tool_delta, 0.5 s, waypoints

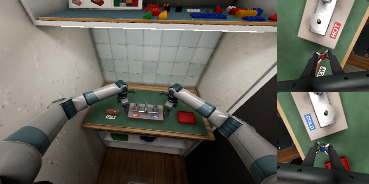R 235 727 494, -1 100 0, 57 0 82, 37. L -112 728 529, 1 100 0, 38 0 -93, 37. Base. Camera 821, 0 70 71, 100 0 0

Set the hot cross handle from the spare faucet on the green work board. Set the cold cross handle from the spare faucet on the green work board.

R476502562500500486490 L476498561500500514490 B500500500
